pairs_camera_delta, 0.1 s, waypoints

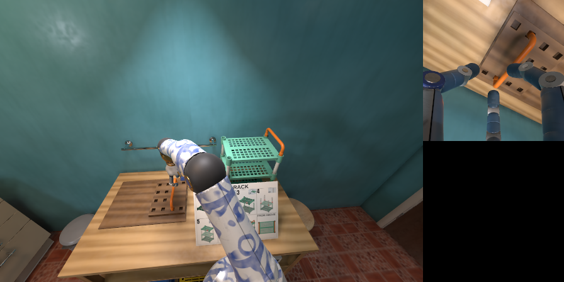R -173 209 766, 7 74 67, -99 11 -2, 42, tips 0 -30 146, 25 15 146, -25 14 146. Base. Camera 826, 0 -83 -56

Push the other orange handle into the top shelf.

position x=-35 y=+38 z=+19 rotation rx=+0.0 ry=-0.5 rz=+0.5 grip=-1 thumb thumb_x=+0 thumb_y=-1 thumb_z=+0 index index_x=+0 index_y=+0 index_z=+0 middle middle_x=+0 middle_y=+0 middle_z=+0 | base forward=+0 left=+0 turn_left=+0.0
